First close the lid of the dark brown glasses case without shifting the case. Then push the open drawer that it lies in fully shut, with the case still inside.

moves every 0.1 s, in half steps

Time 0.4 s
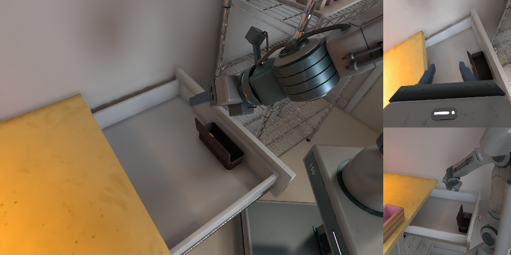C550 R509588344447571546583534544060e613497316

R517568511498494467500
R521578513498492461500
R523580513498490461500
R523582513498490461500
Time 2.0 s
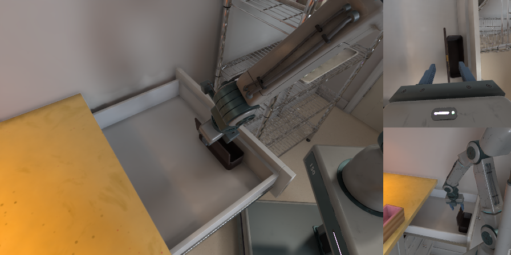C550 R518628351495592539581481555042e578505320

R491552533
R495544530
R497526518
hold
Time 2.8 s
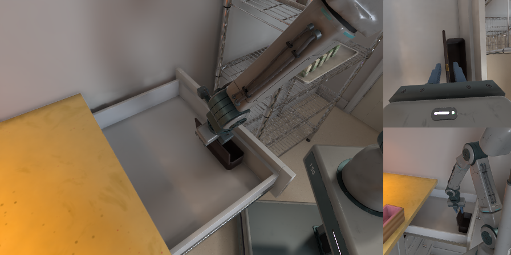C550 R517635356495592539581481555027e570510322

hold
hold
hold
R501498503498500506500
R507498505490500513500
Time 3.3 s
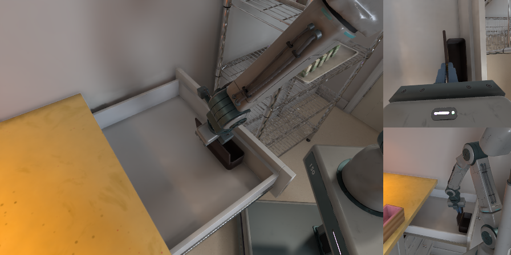C550 R517635356494592539581482556005e571509322

R510496506485500522500
R512496509483500526500
R510498508483500526500
R510500508484500524500
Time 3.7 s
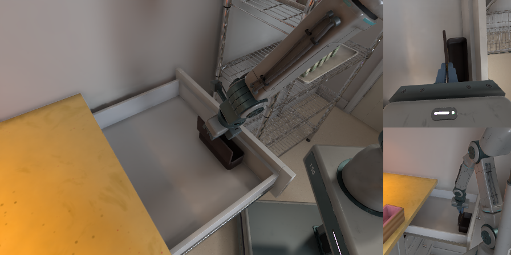C550 R519635358479593528583502556005e577506325

R512500509484500524500
R512500507484500524500
R510500506484500524500
R510502508484500524500
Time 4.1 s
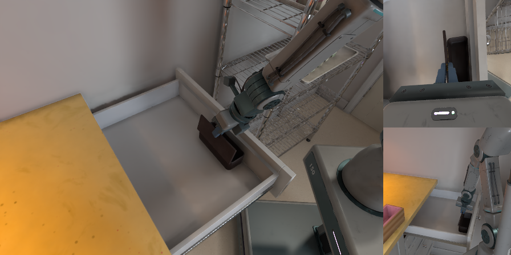C550 R521635359463591518581521555005e581505329

R510502508484500524500
R512504509484500524500
R510504506483500526500
R510504508483500526500e501510541
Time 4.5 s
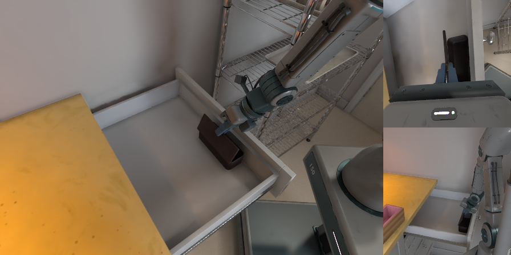C550 R523636361448585508575541552005e583505334

R510504506484500524500
R510504508484500524500
R507504503486500518512
R503502503
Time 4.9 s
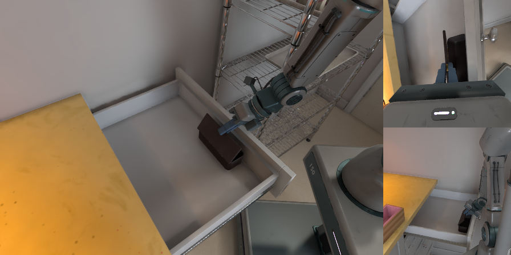C550 R525637362436577499568558546010e582508343

R502500501499500504500
hold
R505492504501500498500
R513476510502500494500
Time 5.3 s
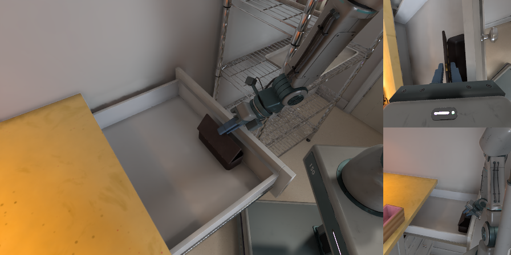C550 R526636362435576498567559546017e582508343

R519466512506500490500
R514468508510500487500
R500474500511498483500
R483478489512498481500
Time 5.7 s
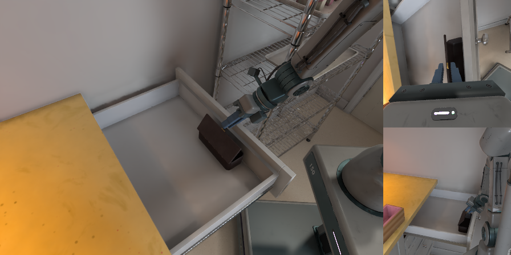C550 R528630364441581502571550549017e590503337

R472486483514500480500
R468500479514502480500
R473516481514500482500
R485528490511500483500
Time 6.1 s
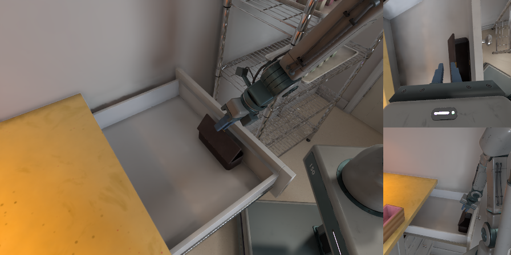C550 R523630360453587511577535553017e589503332

R498532499510500485500
R512532509510500485500
R519534512510500485500
R519536512511500483500
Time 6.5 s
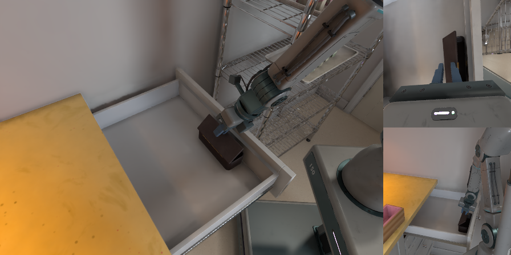C550 R524636361462591517580523555017e581505329

R515538510514500482500
R512536509514500482500
R509532506510500485500
R505526504508500490500
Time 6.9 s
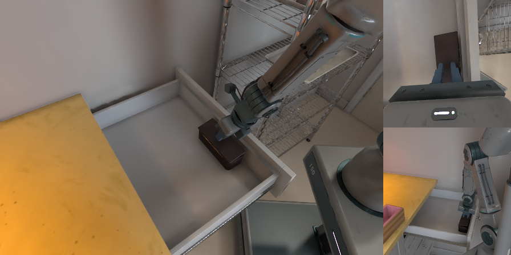C550 R526643362473593524582509556017e570510322

R503516503505500493500
R500508500
hold
hold
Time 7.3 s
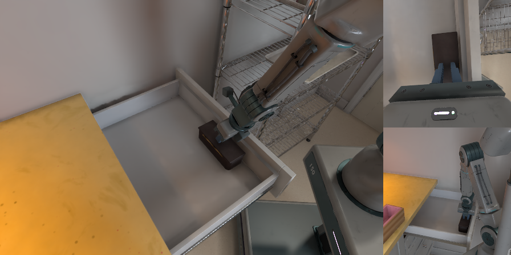C550 R527646363476593526582505557017e567512319

hold
hold
hold
R500504500
R500508500
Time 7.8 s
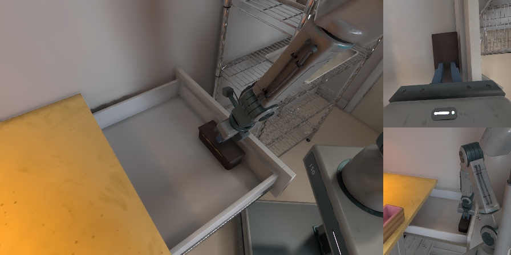C550 R527646363476593526582505557017e567512319

hold
hold
R500484500
R500460500497500501483
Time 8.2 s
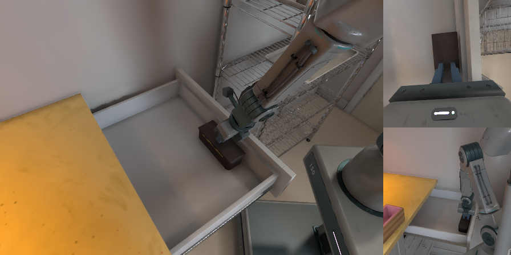C550 R527645362476594526582505557017e568511320

R499436502497500503500
R500430500495498502500e596460555
R500430500494498504500
R511442504492498503500
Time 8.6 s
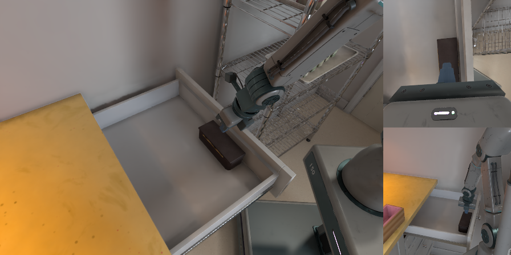C550 R527632363474594524582508557000e586503330

R525454512490496504500
R535464516490496504500
R538468517489496506500
R546480520490496504500
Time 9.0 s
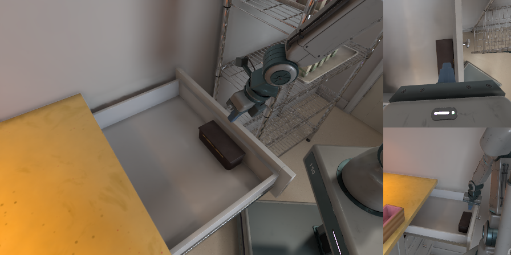C550 R533624365471594517580515558000e600500333

R556492527490496504500
R559502530490496504500
R556516527490498504500
R551532523490496504500
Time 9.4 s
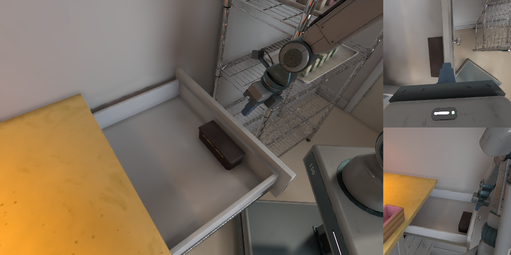C550 R544624370467594509578521559000e609499337

R546544520490496504500
R529560514489496506500
R511578504490498504500
R495592496490498504500
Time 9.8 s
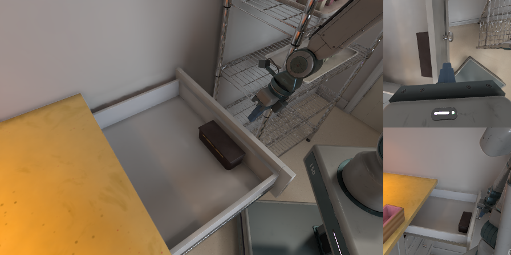C550 R550635373464593501576528559000e614506356

R493588495492498503500
R494574493495498502500
R495556496497498501500e458538546
R497532497e472520521
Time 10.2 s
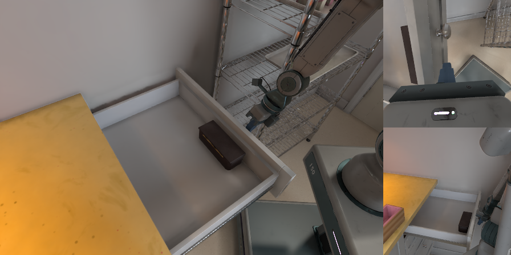C550 R548651372462593497574532559000e606516372

Re487506506
R500500500500500500500
hold
R500500500
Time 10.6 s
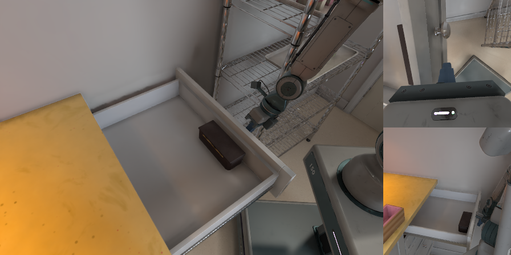C550 R548652372462592496574533559000e604517373

R493498495499498502500
R482498486501494503500e483500495
R471500480501490503500e471500493
R465500475501490503500e465500490
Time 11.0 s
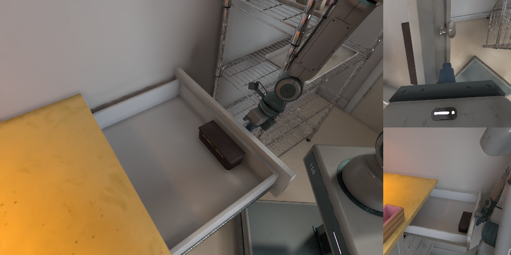C550 R545652369461592495571533562000e602517372

R465500475502488505500e470504495
R458500470503482508500e467506496
R452500468506476511500e464506494
R448500462507470514500e460508493
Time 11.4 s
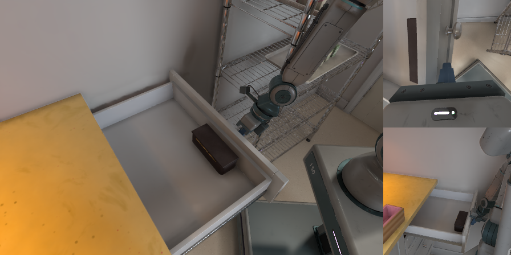C550 R538652365458590493563535570000e595518371

R443500458509466516500e457512494
R440500455509464516500e452512490
R439500454509462516500e451512489
R439500454509462516500
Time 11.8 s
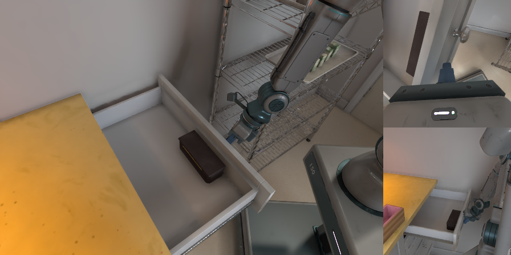C550 R526652357451586488541535584000e586520369

R439502452509462516500e449512482
R439502452511464515500e448512479
R439502452513464516500e445512472
R437500453514466519500e440510466
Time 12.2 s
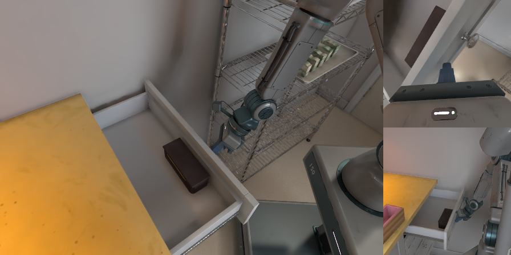C550 R514653348446582481515532593000e576522365

R439500454513466520500e437510453
R437500453513468520500e436510444
R439500454515468521500e437512441
R439500454515468521500e442514445
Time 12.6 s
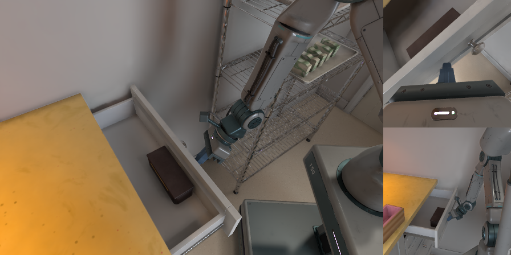C550 R502653340440576476490523597000e564524355

R439502454516468519500e445516444
R437502453516468519500e446518440
R432502449515470521500e445522437
R424502446515472523500e443526426
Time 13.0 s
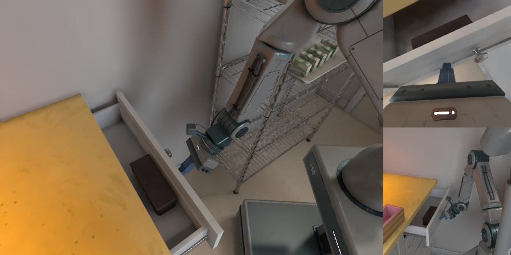C550 R490653332436570470467510594000e554528344

R418502442513474522500e440532412
R415502438513474522500e443536400
R413502437512476524500e447542401
R413502437512478524500e453546406
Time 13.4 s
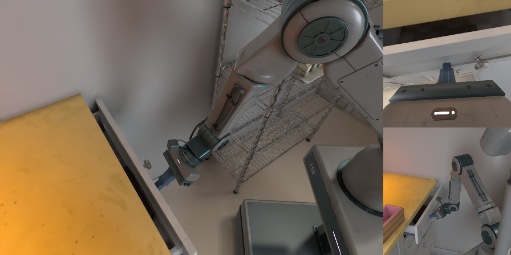C550 R474653320431563464451497587000e543534327

R420502442511482522500e464542423
R429502450507486516500e473538431
R448500464505492509500e482528448
R461500474e490518466
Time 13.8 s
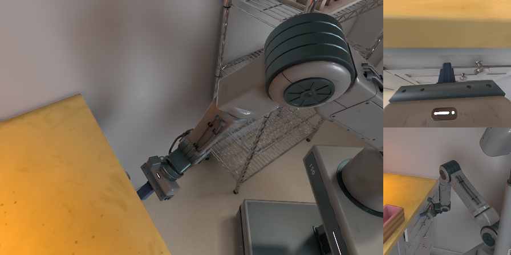C550 R461653310429557459443487581000e537542313

R471498480
R477500487
R487498490
R490500494
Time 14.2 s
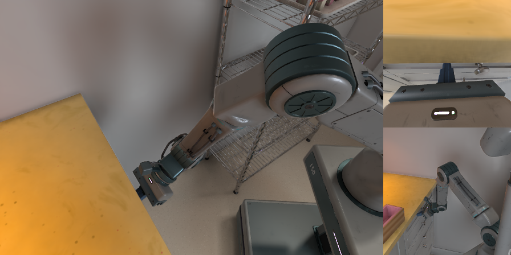C550 R457653308429558460443486581000e537543311

R490500494497500501500
R489500496
hold
R492500499
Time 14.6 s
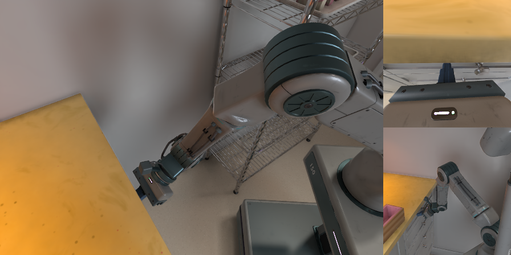C550 R457653308429557459443487581000e536543311

R509500510
R527498524502502501540
R550494537501504498540
R562486544500504496540
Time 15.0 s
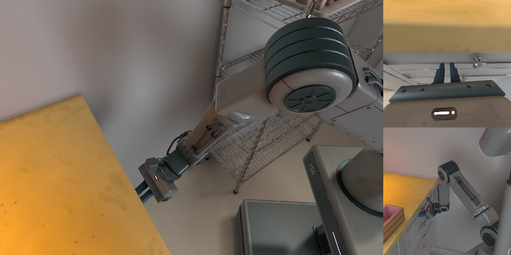C550 R462653311429557460443486581028e538541312

R567480548499506491540
R565474547500508489540
R557474540498508488540
R544480530500506489530
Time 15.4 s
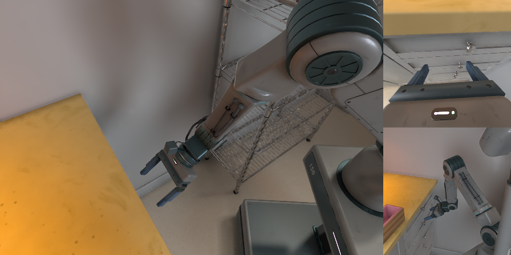C550 R475648320430562463447490584107e543533316

R523490518498504493500
R509496506
hold
hold
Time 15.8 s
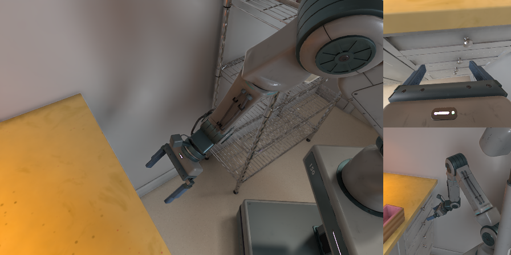C550 R478647322432564464448492585110e545530317

hold
hold
hold
hold
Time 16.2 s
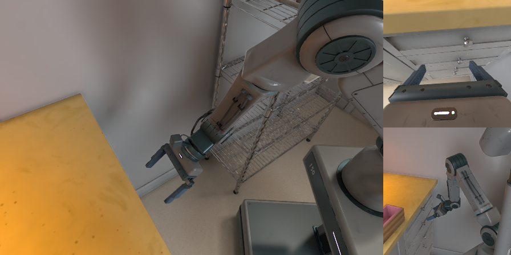C550 R478647322432564464448492585110e545530317

hold
hold
hold
hold
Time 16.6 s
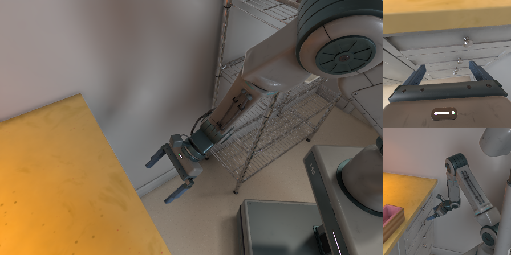C550 R478647322432564464448492585110e545530317

done
